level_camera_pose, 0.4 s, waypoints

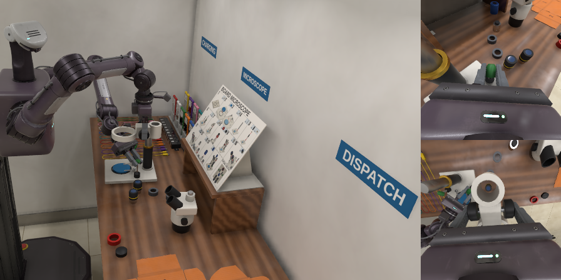R -196 633 1282, -1 100 1, 27 1 -96, 92. L -230 843 1383, 70 57 -44, -54 1 -84, 20. Base. Camera 942, 5 45 89, 99 -11 0
R451658570499600501527501404092 L442711596570557456446501416020 B500500500

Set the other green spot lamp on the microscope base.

R451658570499600501527501404075 L442711596569557456446501416038
